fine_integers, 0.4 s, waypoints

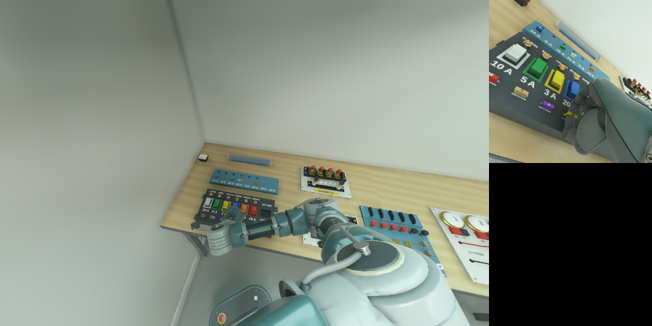R 403 -102 38, 10 -8 -99, 75 -65 13, 0, tips 17 38 106, 19 52 108, 7 45 63, -10 42 56, -22 41 51. Base. Camera 123 -35 751, 60 -27 -75, -41 -91 0
40286,-10183,3784,27527,12499,845,0,1747,3774,10636,1911,5226,10827,670,4461,6318,-1023,4194,5606,-2156,4090,5119,0,0,0

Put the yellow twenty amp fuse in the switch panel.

40344,-10198,2718,27584,12531,874,11,2065,6039,9016,2413,3197,9132,669,4418,6321,-997,4181,5633,-2104,4066,5172,22,4,9
